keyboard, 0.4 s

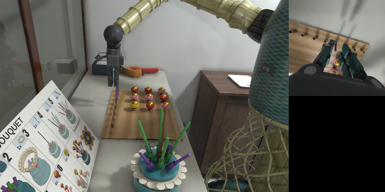R -130 405 942, 0 100 0, -4 0 100, 26. Base. Camera 1324, 3 45 89, 100 -6 0

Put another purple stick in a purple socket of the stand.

> f34 s1 k1
